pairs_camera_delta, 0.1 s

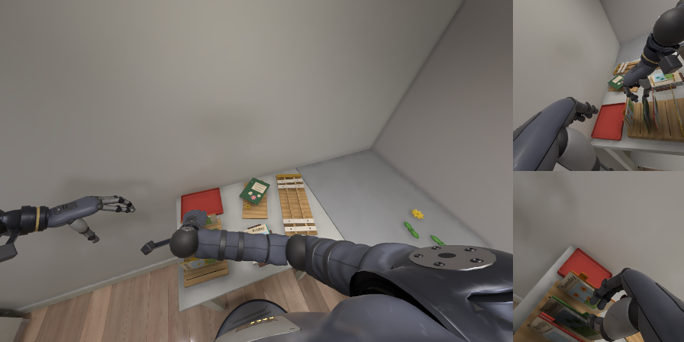R -228 219 647, -3 60 80, -27 -77 57, 12, tips 15 33 124, 24 60 125, 6 60 125, -10 40 66, -21 39 60. L -435 159 519, 23 60 77, -64 69 -35, 96, tips 15 12 123, 21 -106 124, 4 -106 125, -13 -107 122, -28 -104 102. Base. Camera 771, 0 -68 -74

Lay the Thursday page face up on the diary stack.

R: position x=+2 y=+14 z=+5 rotation rx=+3.0 ry=-0.7 rz=+0.7 grip=+1 thumb thumb_x=+0 thumb_y=+0 thumb_z=+0 index index_x=+0 index_y=+0 index_z=-1 middle middle_x=+0 middle_y=+0 middle_z=+0 ring ring_x=+0 ring_y=+0 ring_z=+0 little little_x=+0 little_y=+1 little_z=+0 | L: position x=+1 y=+0 z=+0 | base forward=+0 left=+0 turn_left=+0.0
